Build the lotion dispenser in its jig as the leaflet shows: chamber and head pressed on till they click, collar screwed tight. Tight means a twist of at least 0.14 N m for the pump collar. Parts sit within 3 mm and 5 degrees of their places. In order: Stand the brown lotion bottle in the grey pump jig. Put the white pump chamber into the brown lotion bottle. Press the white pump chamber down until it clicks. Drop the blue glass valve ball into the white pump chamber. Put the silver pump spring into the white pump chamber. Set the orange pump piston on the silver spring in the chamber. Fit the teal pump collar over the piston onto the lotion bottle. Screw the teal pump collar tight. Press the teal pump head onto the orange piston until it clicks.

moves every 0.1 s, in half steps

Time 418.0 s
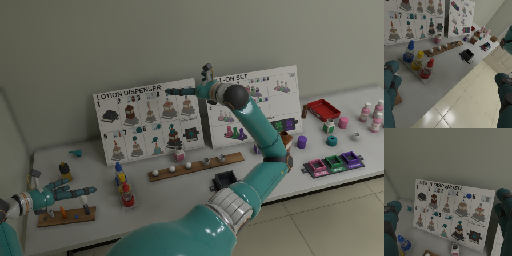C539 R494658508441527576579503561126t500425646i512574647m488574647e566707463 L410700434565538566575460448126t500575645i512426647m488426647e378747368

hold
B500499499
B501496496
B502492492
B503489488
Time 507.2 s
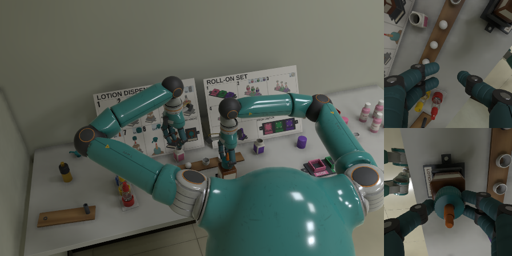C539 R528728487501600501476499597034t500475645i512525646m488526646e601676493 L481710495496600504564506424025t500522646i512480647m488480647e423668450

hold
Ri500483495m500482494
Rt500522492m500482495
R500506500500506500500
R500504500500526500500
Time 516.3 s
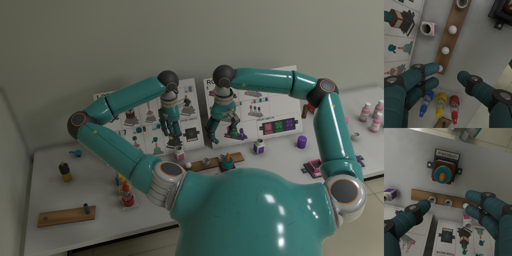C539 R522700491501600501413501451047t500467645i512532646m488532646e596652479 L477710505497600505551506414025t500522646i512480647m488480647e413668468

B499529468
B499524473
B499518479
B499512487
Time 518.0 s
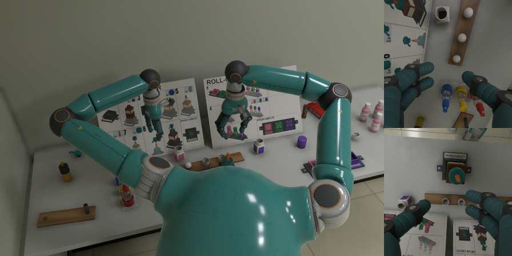C539 R535697492500600501407501464047t500467645i512532646m488532646e605652471 L459713511497600504540505409039t500528646i512473647m488472647e400663465

R595484499499512499500e579486461 L397510501499508501500
R593484497499512499500e574476452 L395506503500512503500
R592484499500512500500 L395504503500516503500
R591484497500512500500 L397504501500518503500e494480438
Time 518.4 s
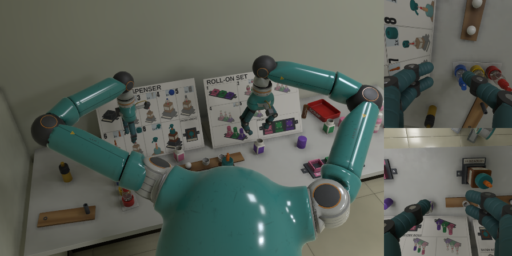C539 R555694492500600501404500473047t500467645i512532646m488532646e622649461 L436715511496600503532504405039t500528646i512472647m488472647e396654447

R589486499499514499500 L395504503501518504500
R572486499 L395506505503520503500
R552488499 L395512508503522500500
R528496500 L397520513504522499500
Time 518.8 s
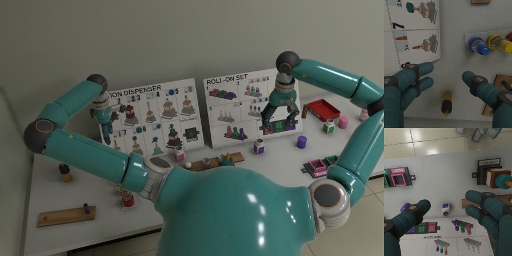C539 R571691492500600500402501479048t500467645i512532646m488532646e633650454 L413716512497600504518504402039t500528646i512472647m488472647e396652437

L400524518504522496500
L401528528504522496500
L405530538503522497500
R500500500500502500500 L412532548500522500500
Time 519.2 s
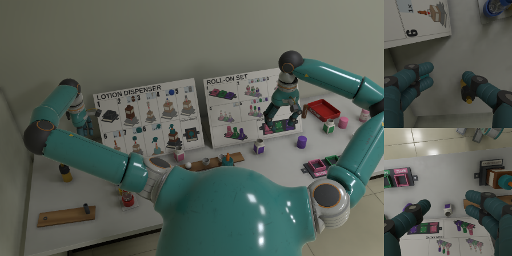C539 R572691492501600500402501479048t500467645i512532646m488532646e633650453 L392722517502600506502506400039t500528646i512472647m488472647e395654439

L419534555499522501500
L431544561496522504500
L440552562494522506500
L456550552496518504500
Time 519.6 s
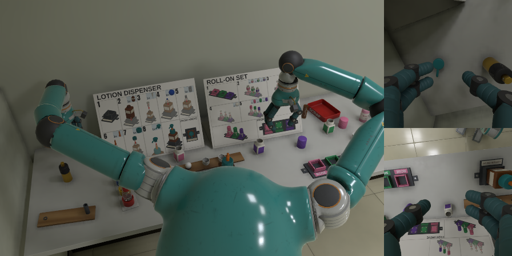C539 R572691492501600500402501479048t500467645i512532646m488532646e634650453 L377730528502600503487503401039t500528646i512472647m488472647e396663457

L470542538496514504500
L486524520
hold
hold
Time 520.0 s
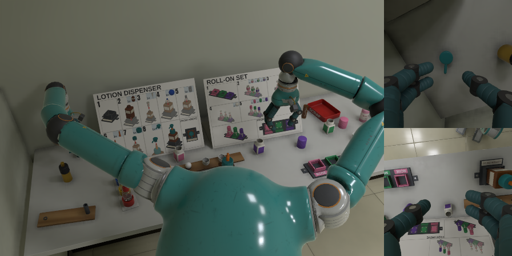C539 R572691492501600500402501479048t500467645i512532646m488532646e634650453 L372737534500600500479500402039t500528646i512472647m488472647e398668465

L501498501
hold
L501504501
L500524500500502500500
